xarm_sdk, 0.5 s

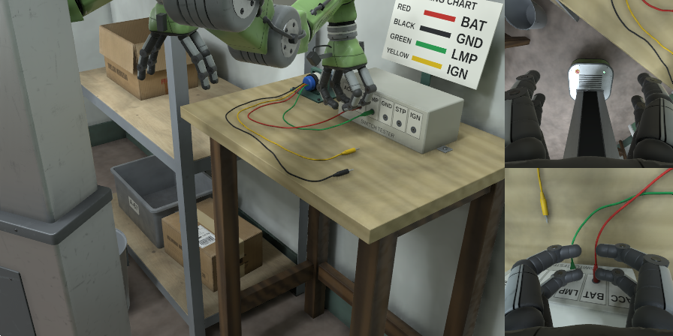R 542 -296 903, -10 -16 -98, 53 83 -18, 16, tips 18 -16 131, 18 16 131, -18 16 131, -18 -16 131. L 389 24 987, 0 0 -100, 0 -100 0, 126, tips 18 74 147, 18 -74 147, -18 -74 147, -18 74 147. Base. Camera -564 -554 1376, 80 35 -48, 39 -92 -1
right.set_servo_cartesian([542.1, -295.7, 903.5, -169.4, 0.2, 147.5])
right.set_gripper_position(109)
right.move_thumb(18.3, -16.0, 131.0)
right.move_index(18.4, 16.2, 130.7)
right.move_middle(-18.4, 15.7, 131.0)
right.move_ring(-18.4, -16.1, 130.8)
left.set_servo_cartesian([388.8, 24.3, 987.0, -180.0, 0.2, 0.0])
left.set_gripper_position(850)
left.move_thumb(18.4, 74.0, 146.6)
left.move_index(18.4, -74.1, 146.5)
left.move_middle(-18.4, -74.1, 146.5)
left.move_ring(-18.4, 74.1, 146.5)
base.move(0.0, 0.0, 0.0)

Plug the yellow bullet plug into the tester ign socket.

right.set_servo_cartesian([446.0, -313.6, 907.1, -176.2, 0.2, 145.6])
right.set_gripper_position(108)
right.move_thumb(18.3, -16.3, 131.0)
right.move_index(18.4, 15.9, 130.5)
right.move_middle(-18.4, 16.2, 130.8)
right.move_ring(-18.4, -15.9, 130.6)
left.set_servo_cartesian([387.9, 24.2, 987.5, -179.9, 0.1, 0.0])
